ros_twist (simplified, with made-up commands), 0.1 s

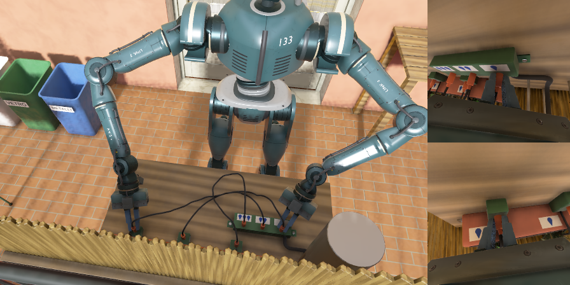R 560 -352 48, 69 18 -70, -24 97 1, 13. L 493 140 48, 60 -35 -72, 50 86 0, 13. Base. Camera 880 -38 1043, -57 -8 -82, -14 99 0

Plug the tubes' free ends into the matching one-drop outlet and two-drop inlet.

right_twist: {linear: {x: 0.000, y: 0.000, z: 0.070}, angular: {x: 0.00, y: 0.00, z: 0.00}}
right_gripper: {position: 0.000}
left_twist: {linear: {x: 0.000, y: 0.000, z: 0.070}, angular: {x: 0.00, y: 0.00, z: 0.00}}
left_gripper: {position: 0.000}
cmd_vel: {linear: {x: 0.000, y: 0.000}, angular: {z: 0.00}}
